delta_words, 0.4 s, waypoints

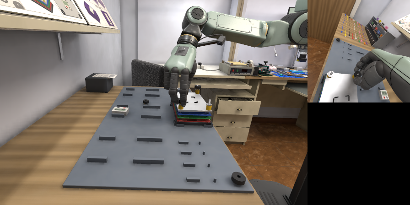R 94 183 525, 1 100 0, -47 0 -88, 14, tips 18 39 148, 31 73 150, 7 72 149, -14 49 74. Base. Camera 281, 1 36 93, 100 -3 0

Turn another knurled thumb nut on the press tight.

R right 0 cw 31 tipleft 1 close 14t506535485i497479492m499484492r500501495 B500500500
